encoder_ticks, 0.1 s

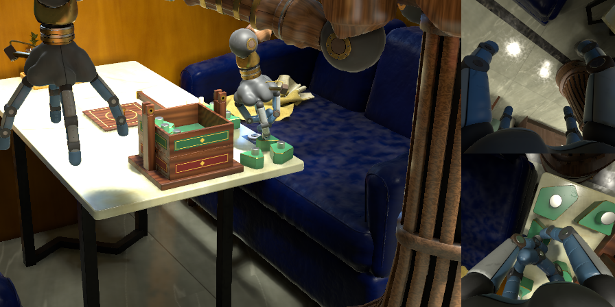R joints 49 93 -117 116 88 -78 31, 520 -262 57, -21 -15 -97, 79 56 -26, 0, tips 0 13 157, 18 0 178, 0 -25 113, -19 0 178. L joints -6 100 81 106 -102 -96 39, 489 643 358, 0 0 -100, 77 -64 0, 195, tips 0 110 179, 110 0 179, 0 -110 179, -110 0 179. Torso joints 234. Base. Camera -433 1657 895, 45 -80 -39, -87 -49 2
2600,3101,722,3368,3053,1164,2403,0,0,13,157,18,0,178,0,-25,113,-19,0,178,1974,3182,2970,3254,891,960,2493,195,0,110,179,110,0,179,0,-110,179,-110,0,179,234,0,0,2048

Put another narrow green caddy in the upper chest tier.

2601,3102,723,3368,3055,1163,2402,0,0,14,156,8,0,173,0,-26,113,-9,0,174,1974,3182,2970,3254,891,960,2493,195,0,110,179,110,0,179,0,-110,179,-110,0,179,234,0,0,2048
